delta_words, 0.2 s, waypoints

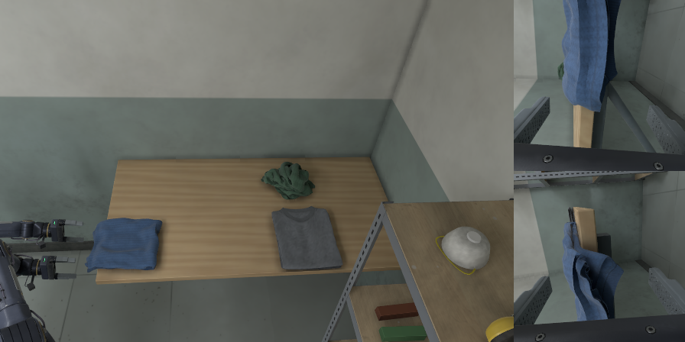R -656 1614 1003, 98 17 13, -17 98 -2, 110. L -681 1616 1197, 98 17 12, -17 98 -2, 110. Base. Camera 1603, 6 70 72, 100 -8 0

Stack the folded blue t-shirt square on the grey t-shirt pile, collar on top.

R right 2 down 5 tipaway 1 tipright 1 L right 2 down 4 tipright 1 open 1 B500500500
